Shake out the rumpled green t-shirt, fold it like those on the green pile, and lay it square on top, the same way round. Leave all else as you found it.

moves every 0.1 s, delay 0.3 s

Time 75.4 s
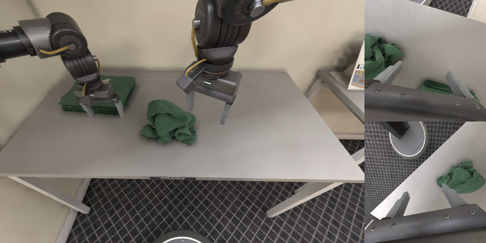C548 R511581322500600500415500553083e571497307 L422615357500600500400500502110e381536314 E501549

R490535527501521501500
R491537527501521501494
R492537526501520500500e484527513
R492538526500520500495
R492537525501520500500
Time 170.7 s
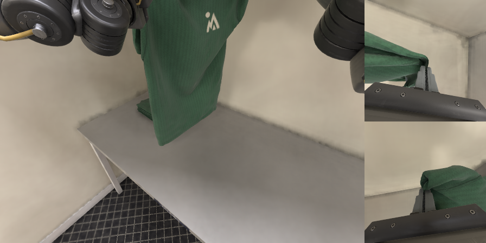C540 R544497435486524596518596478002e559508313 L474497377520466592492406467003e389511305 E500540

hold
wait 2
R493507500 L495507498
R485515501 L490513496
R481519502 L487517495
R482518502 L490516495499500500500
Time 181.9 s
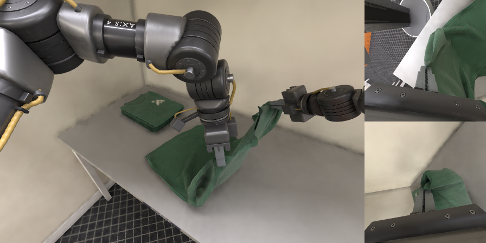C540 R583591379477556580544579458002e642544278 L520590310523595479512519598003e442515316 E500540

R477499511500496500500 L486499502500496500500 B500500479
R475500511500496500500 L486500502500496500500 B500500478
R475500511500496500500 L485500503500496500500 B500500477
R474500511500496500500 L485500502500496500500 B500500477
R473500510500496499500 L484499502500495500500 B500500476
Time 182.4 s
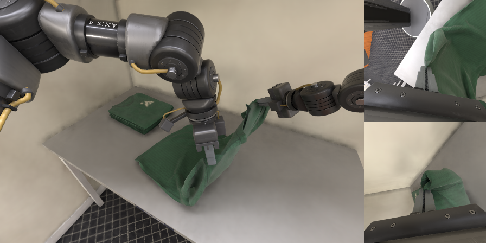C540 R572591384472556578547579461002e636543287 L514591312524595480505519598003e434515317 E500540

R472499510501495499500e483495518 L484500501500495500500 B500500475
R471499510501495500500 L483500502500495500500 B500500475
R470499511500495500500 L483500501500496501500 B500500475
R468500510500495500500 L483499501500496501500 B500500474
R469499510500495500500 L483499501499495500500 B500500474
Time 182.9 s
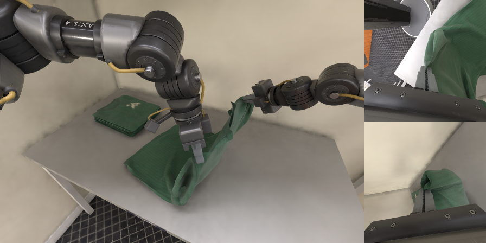C540 R558590390466556576550579465002e628542296 L506590313526595483497519598003e426515318 E500540

R469500509500495500500 L482500500499495500500 B500500474
R467499509500495500500 L482500500500495500500 B500500474
R466500508500495500500e477496517 L481500500500495500500 B500500473
R467499507501495500500 L482499500500495500500 B500500473
R467499507501494500500 L481499499500494500500e480498495 B500500473
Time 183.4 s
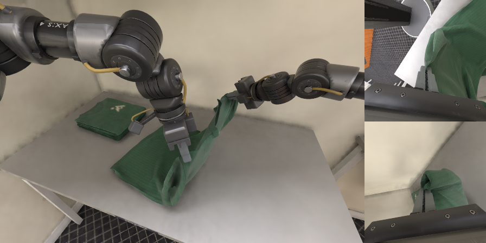C540 R542591395460556572553579469002e618542305 L497590313526595484489519598003e416516317 E500540

R466500506500494500500 L481500499500494500500e480498494 B500500473
R465499505500495500500 L481500499500495500500 B500500474
R464499505500495500500 L481500498500495500500 B500500474
R465500505500495500500 L482499497500495500500 B500500475
R466500504500494500500 L482500497500495500500 B500500474
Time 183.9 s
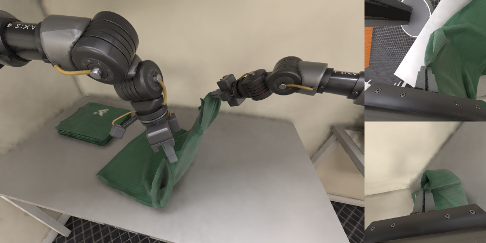C540 R525591398453556568556579474002e607541313 L488591313528595487480519596003e406516315 E500540

R467500503500495500500 L483500497499495500500 B500500475
R468499502500495500500 L483500497499495500500 B500500475
R468499502501495500500e476498509 L483500497500495500500 B500500476
R467499501501495500500 L482500496500495500500 B500500476
R468499500500495500500 L483499496500495500500 B500500477
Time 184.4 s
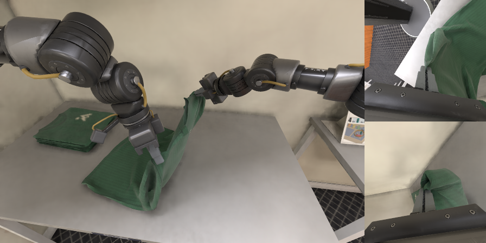C540 R508591400447556563558579479002e595542319 L479590312529595489471519594003e397517312 E500540

R468500500500495500500 L483499496500495501500 B500500477
R470500500500495500500 L484500496500496501500 B500500478
R470500499500496500500 L485500496500496500500 B500500479
R471500499500496500500 L486500495500496500500 B500500480
R472500498501496500500 L486499495500495500500 B500500480
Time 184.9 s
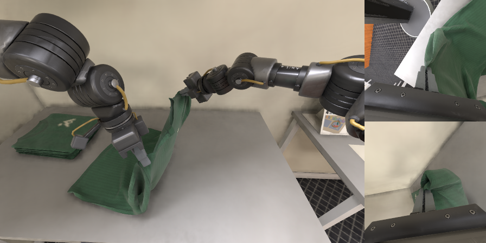C540 R493591401441556559560579485002e583542323 L471590311529595492463519591003e388518308 E500540

R473499498501496500500 L486500495499496500500 B500500481
R475499497500496500500 L487500496499496500500 B500500482
R476500497500496500500 L488500495500496500500 B500500484
R476500497500496500500 L488499495500496500500 B500500484
R477499497500497500500e480498501 L488499495500497500500e488498490 B500500485
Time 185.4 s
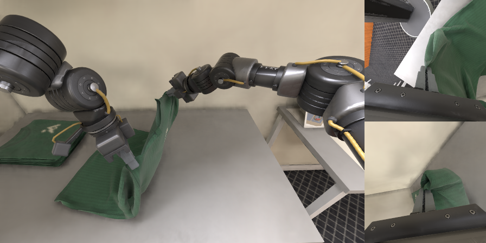C540 R479591400437556554560579489002e572543325 L464591309530595494457519588003e381519304 E500540

R479499497500497500500e482496500 L489500496500497500500 B500500486
R481500497501497500500e483499501 L490500496500497500500 B500500488
R482499497501497500500 L491500496500497500500 B500500489
R483500497500498500500 L492500496500498500500 B500500490
R485499497500498500500 L493500496500498500500 B500500491
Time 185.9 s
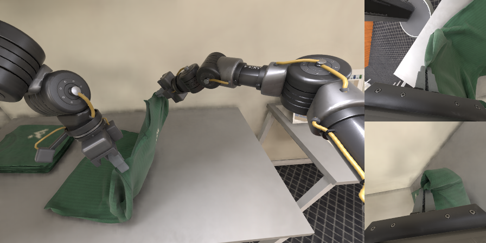C540 R468591399434556551561579493002e563543326 L458590307531595496451519585003e375519300 E500540

R487500497500498500500 L494500496500498500500 B500500492
R488499498500498500500 L494499497500498500500 B500500493
R490500498500498500500 L495499498 B500500495
R491500498 L496500498499499500500 B500500496
R492500498500499500500 L496500498
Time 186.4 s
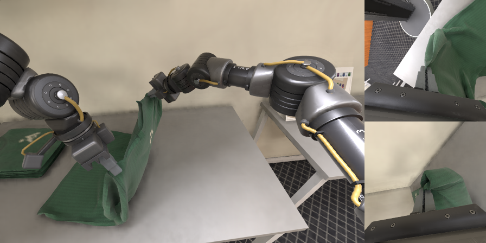C540 R461591398432556548561579495002e558544326 L455591305531595498448519584003e372520297 E500540

R494500499500499500500 L497500498500499500500 B500500498
R496499499 L498500498
R497499499 L499500498500499500500
R498499499 L499499499
hold
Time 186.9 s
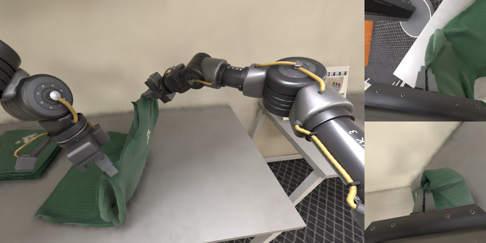C540 R457591397431556546561579496002e554544326 L453591304531595498447519583003e370520296 E500540

R499500500
R499500500
L500500499
hold
hold
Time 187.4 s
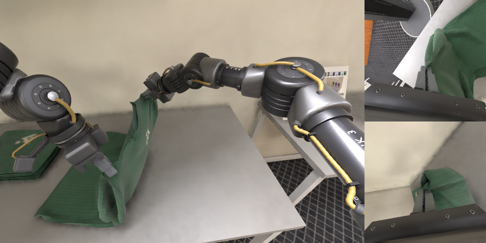C540 R456591397431556547561579496002e553544326 L452590304531595498446519582003e369520295 E500540

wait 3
R508509496500499498500 L509512498500499500500
R516519493500499496500 L518523497500499501500
R525527494500499495500 L527529496
R530528498500499496500 L531527498500500501500
R532529499500499496500 L531528498500500501500
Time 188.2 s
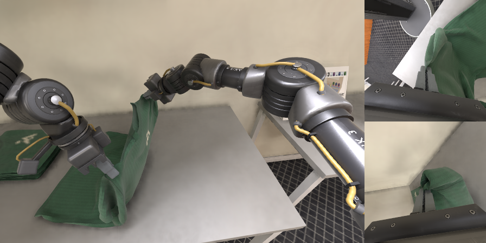C540 R459594395432558546563577497002e556545326 L456595303531595498445519582003e373522300 E500540

R531528498500500495500 L528528498
R529528498500500495500 L527528498501499501500
R528527498500500495500 L528527499
R528527499499500495500 L530526500500500501500e541514521
R529527499499500495500 L530526500
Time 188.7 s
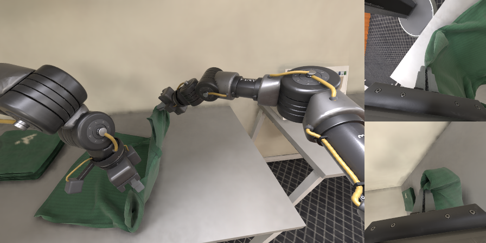C540 R473608394437562546569572497002e567550326 L470609302528596498445518581003e391528314 E500540

R530528499500500495500e515508499 L529526499500500501500
R529528498500500495500e516507498 L528527498501500501500
R529528498500500495500e515507498 L528527498501500501500
R529528498500500495500e514509498 L528527498500500501500
R530528498500500495500e515509498 L528527499500500501500
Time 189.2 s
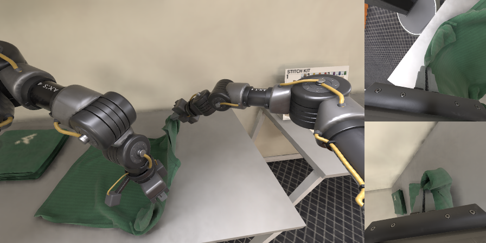C540 R488622393442568545575566497002e575554326 L484623302527596499444517581003e412537323 E500540

R528527498500500495500 L528528499
R528527498499500495500 L528528499501500501500
R527528498499500495500 L529528499
R529528500500500495500 L529528499500500501500
R529528501500500495500 L530528499
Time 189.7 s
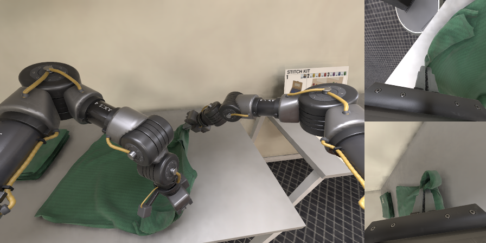C540 R500635393447572545580561497002e580558325 L497636301525597499444515581003e426547327 E500540

R529528500500500495500 L530528498500500501500
R529528499500501495500 L530528498
R529527498500500496500 L530527498501500501500
R530527497500500496500 L530527498e532519492
R531528498500500495500e507509497 L529527498500500501500
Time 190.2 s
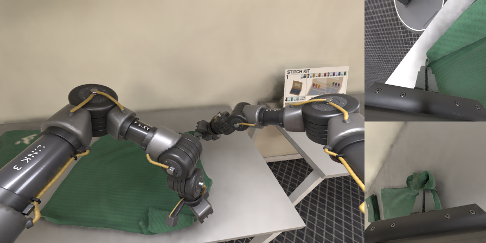C540 R516651392454577544585553496002e587566323 L513651301523597498444514581003e446562326 E500540

R528526500500500495500 L527524498
R518517501 L517516499
R507508500 L506506499
hold
hold
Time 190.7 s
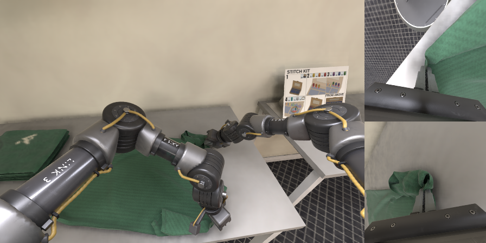C540 R529662392458579544588548497002e590570321 L526663300521598499443513581003e460571322 E500540

hold
hold
E505504
E522518
E542534
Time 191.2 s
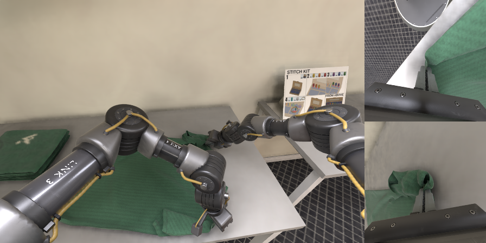C540 R529662392459579544588548497002e590571321 L526663300521598499443513581003e460571322 E500540

E551542
E541534
hold
hold
hold
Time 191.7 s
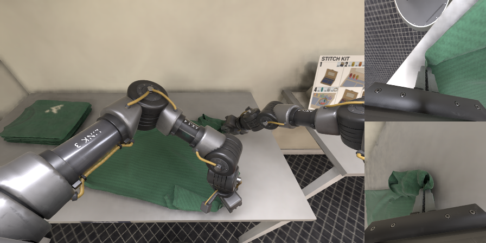C547 R554659386466579550586548483002e604568307 L537661295521598496456513589003e475568327 E509547

hold
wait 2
R501505499499501499531 L501501500500500500525
hold
hold
L500500501
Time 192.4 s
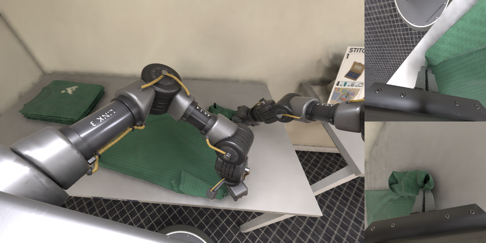C550 R563658383469580552585548478002e608567301 L541660293521598494462513591007e481567329 E512550

hold
hold
R504509499498500500505 L501500502
R509501497 L503490502
R517492495499500500506 L504477503500500501506
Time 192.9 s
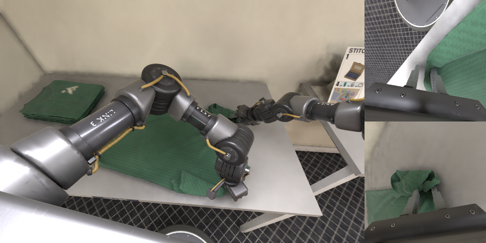C549 R563657383469579553585547478031e608566301 L541660293521598495462513591028e481567329 E512550

R522478493 L506463503
R523465492500499500500 L504455505501500500509
R519460489498495497500 L496455513502503501500
R515463487496490494500 L486462523504505504500e490461505
R514466487494487492500 L477472532505506505500e482465508
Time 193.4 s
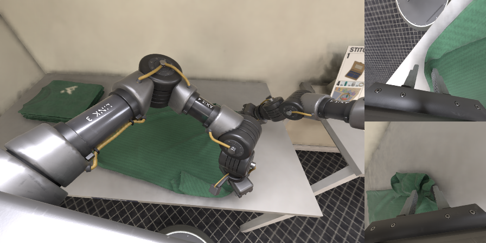C550 R570650380469580552585547478040e614560296 L542647294520598495462513591037e480558329 E512550

R515467486494486491503e504469495 L471480536505506504500e475472510
R514467485494486491500 L468486537504505503500
R512467484494486492504 L467489535504504503503
R509468483494486492500e497472497 L465491534504504503500
R507471483494486492500e496477498 L464492534503504503500
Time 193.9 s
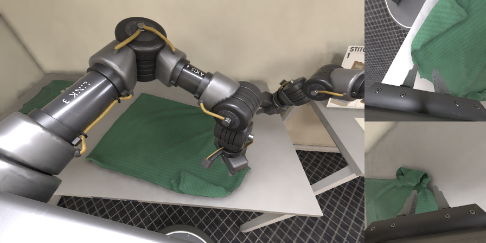C550 R578632373471587539593535493043e619543293 L531633309514599501470504595037e470542334 E512550

R504476485495488493500 L463493534503503503500
R502482488495491494500 L462493534503503503500
R501490492497494496500 L460494534503503503500
R500496496 L460495533503504503500
L460496532503503503505e465489502
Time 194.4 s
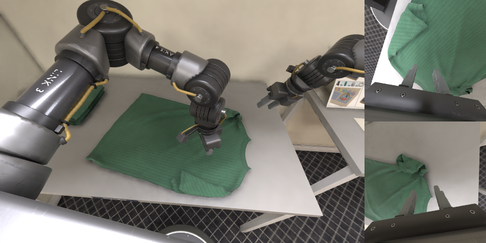C550 R581619366475593526597523510044e617532291 L514629326510599506476497597040e453537339 E512550

L460496531503503503503e464490501
L459495530503503502500e462493500
L457495529504504503500e462494499
L456496526504504503500e464493497
L454496523504504503500
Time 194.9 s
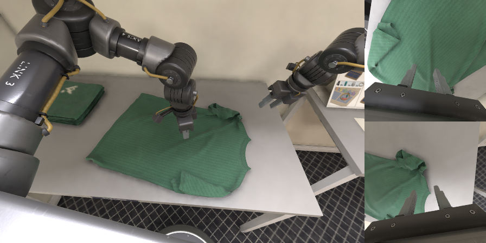C550 R582618365476594524597522512044e617530291 L496626341506599510481492598043e438533340 E512550

L453495519504504503500
L451495514504504503505
L451495510503504504500
L450495506502504504500
L449496505502504505497e461496487
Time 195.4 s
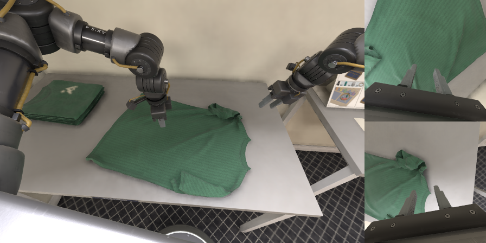C550 R582618365475594524597522512044e617530291 L471624353502599517489484598044e414531338 E512550

L450496505503504504500e461495484
L450496505503504504500
L449496503502504504500
L449495502502504504500
L449495502502504504500
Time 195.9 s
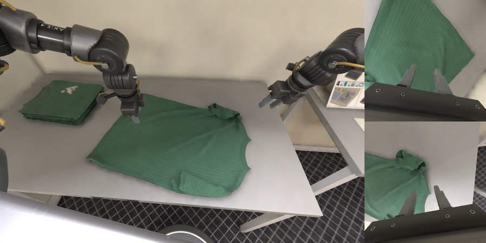C550 R582618365476594524597522512044e617530291 L446622356497598521498479598045e394529331 E512550

L449495502502504505500e463502476
L449496501502504505500e464502474
L449496500502504504500e466504472
L449498500502504504500
L448498500502504504500
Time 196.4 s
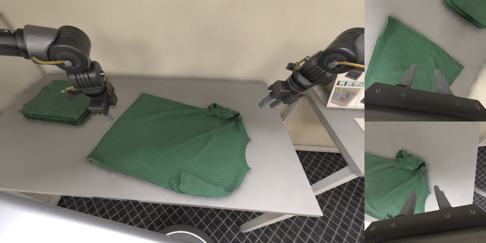C550 R582618365476594524597522512044e617530291 L420620358492597525507476597045e374531319 E512550

L448498500502503504500
L448498499502503504500
L450498499503503504500
L457499498502503504500
L468499498501502503500
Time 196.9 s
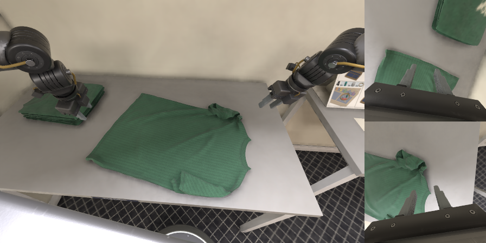C550 R582618365476594524597522512044e617530291 L395619358488595528514473595045e358537303 E512550

L482499499
L493500500501501501500
hold
L501500500500500500500
hold
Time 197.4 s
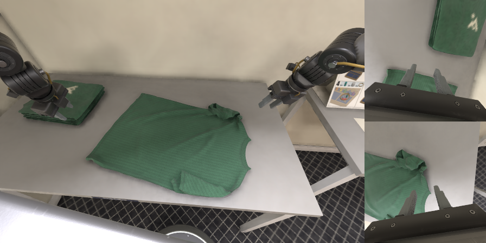C550 R582618365476594524597522512044e617530292 L381618357486594531519472594045e350542294 E512550

hold
hold
hold
R499500500
hold
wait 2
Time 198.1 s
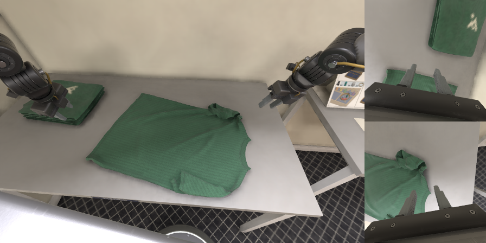C550 R582618365476594524597522512044e617530292 L381618357486594531519472594045e350542294 E512550

R490500492500497499500 L502503497
R478500484500493498500 L504506494499501501500
R466501477499488497500 L505510490498501501500e502498503
R461504473499486496503 L506512489497502501500
R458507471499485495500 L507513488497502500500
